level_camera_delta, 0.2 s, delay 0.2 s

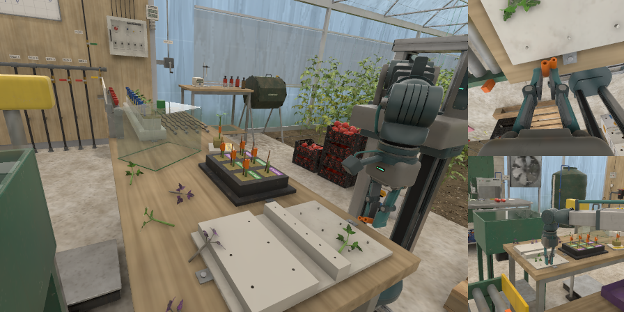R 310 269 416, 0 100 -1, -29 1 96, 11. Camera 1174, 2 35 94, 100 -7 0

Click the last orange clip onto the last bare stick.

R418479599500447500497
